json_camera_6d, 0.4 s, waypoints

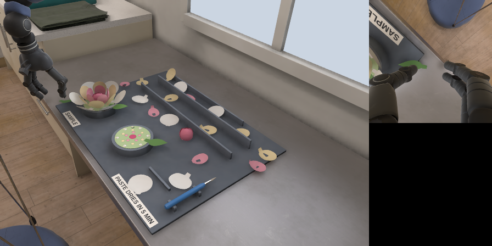R -491 -113 1119, 10 73 68, -97 -6 21, 61, tips 0 -43 176, 15 41 178, -15 41 178. Base. Camera 634, 3 -80 -60
{"arm": {"position": [-0.491, -0.113, 1.119], "rotation": [-0.198, 0.684, -0.702, -0.975, -0.063, 0.214], "gripper": 0.061, "thumb": [0.000, -0.043, 0.176], "index": [0.015, 0.041, 0.178], "middle": [-0.015, 0.041, 0.178]}, "base": [0.000, 0.000, 0.000]}

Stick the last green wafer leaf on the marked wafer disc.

{"arm": {"position": [-0.500, -0.099, 1.111], "rotation": [0.409, 0.603, -0.685, -0.895, 0.411, -0.173], "gripper": 0.063, "thumb": [0.000, -0.043, 0.176], "index": [0.015, 0.042, 0.178], "middle": [-0.015, 0.041, 0.178]}, "base": [0.000, 0.000, 0.000]}
